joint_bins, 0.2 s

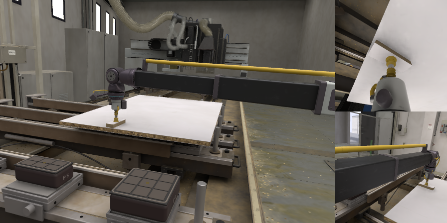R joints 52 91 278 291 0 -91 -52, 690 -831 99, 0 0 -100, 0 -100 0, 0. Torso joints 577. Camera 993 127 368, -49 -85 -21, -87 49 5

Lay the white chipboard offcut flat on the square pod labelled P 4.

128 129 128 128 128 127 128 0 128
